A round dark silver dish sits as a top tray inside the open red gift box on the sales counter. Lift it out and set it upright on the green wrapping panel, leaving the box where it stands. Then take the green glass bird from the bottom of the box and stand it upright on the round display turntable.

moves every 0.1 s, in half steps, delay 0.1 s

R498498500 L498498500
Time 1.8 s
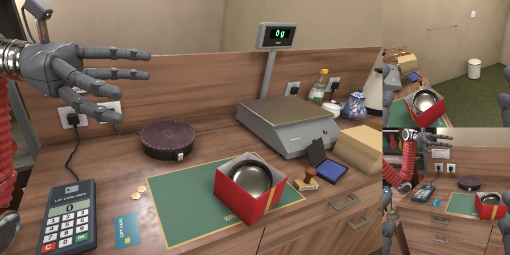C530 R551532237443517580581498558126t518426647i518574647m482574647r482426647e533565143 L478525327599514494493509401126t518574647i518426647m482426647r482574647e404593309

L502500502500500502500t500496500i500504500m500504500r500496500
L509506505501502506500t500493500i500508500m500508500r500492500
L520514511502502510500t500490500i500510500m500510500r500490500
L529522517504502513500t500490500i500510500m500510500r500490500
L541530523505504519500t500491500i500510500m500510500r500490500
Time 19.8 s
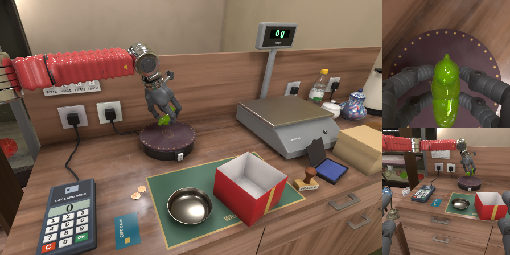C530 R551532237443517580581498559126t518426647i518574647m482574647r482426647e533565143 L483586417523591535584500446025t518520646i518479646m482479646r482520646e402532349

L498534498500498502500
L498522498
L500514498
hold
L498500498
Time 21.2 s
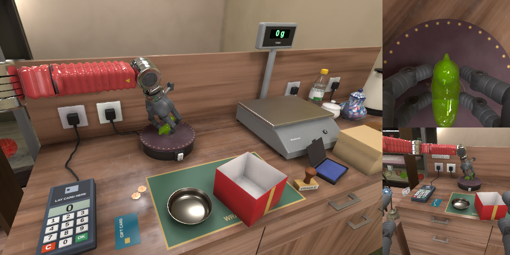C530 R551532237443517580581498559126t518426647i518574647m482574647r482426647e533565143 L483594417522591536584501447029t518522646i518477646m482477646r482522646e403536349

Lt500508500i500493500m500493500r500508500
L497486496i500495500r500506500
L492474491t500503500m500497500
L487456484
L484444476
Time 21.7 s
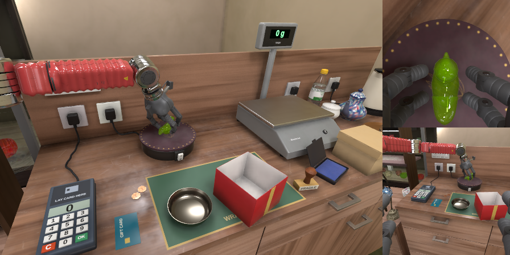C530 R551532237443517580581498559126t518426647i518574647m482574647r482426647e533565143 L482592416523590536585500447043t518530646i518471646m482471646r482529646e401533349

L480430469
L479424459
L478434457
L479450461
L483468471
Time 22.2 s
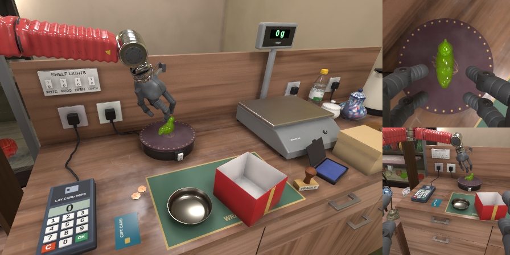C530 R551532237443517580581498559126t518426647i518574647m482574647r482426647e533565143 L477574407523590536585500447043t518530646i518471646m482471646r482529646e392509347

L488480480
L494490491
hold
hold
L498496500
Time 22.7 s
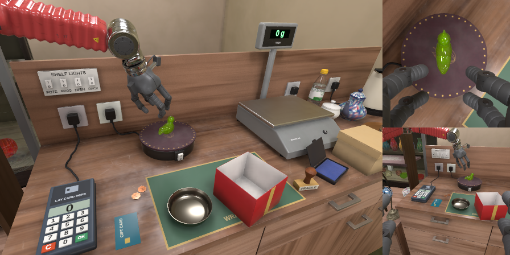C530 R551532237443517580581498559126t518426647i518574647m482574647r482426647e533565143 L475570402523590536584500447043t518530646i518471646m482471646r482529646e389500345

hold
hold
hold
hold
hold
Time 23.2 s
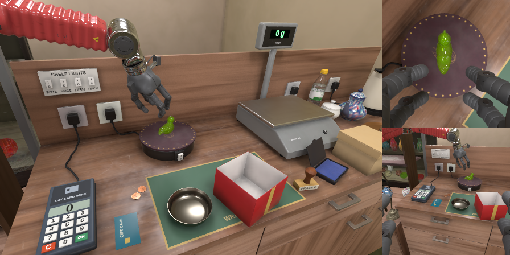C530 R551532237443517580581498559126t518426647i518574647m482574647r482426647e533565143 L475570402523591536585500447043t518530646i518471646m482471646r482529646e389500345

hold
hold
hold
hold
hold
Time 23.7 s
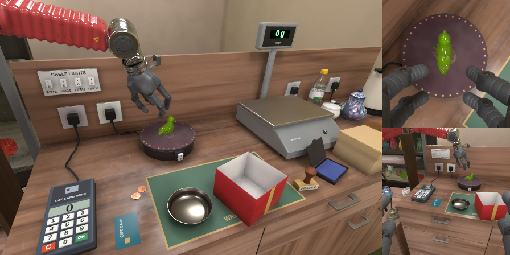C530 R551532237443517580581498559126t518426647i518574647m482574647r482426647e533565143 L475570402523591536584500447043t518530646i518471646m482471646r482529646e389500345

done
